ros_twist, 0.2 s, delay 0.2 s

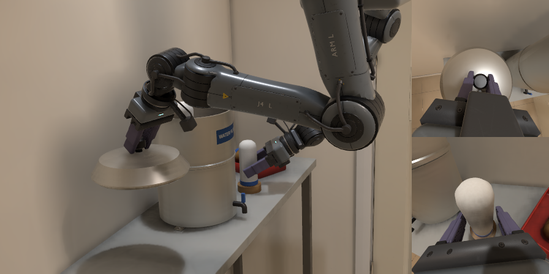R 381 -324 770, 81 33 -48, 39 -92 4, 68. L 439 157 979, 54 -18 -82, -31 -95 0, 31. Base. Camera -231 1176 1323, 43 -86 -27, -90 -43 -6

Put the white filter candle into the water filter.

right_twist: {linear: {x: 0.002, y: 0.001, z: 0.022}, angular: {x: -0.29, y: 0.62, z: 0.06}}
right_gripper: {position: 0.068}
left_twist: {linear: {x: 0.000, y: 0.000, z: 0.000}, angular: {x: 0.00, y: 0.00, z: 0.00}}
left_gripper: {position: 0.000}
cmd_vel: {linear: {x: 0.000, y: 0.000}, angular: {z: 0.00}}
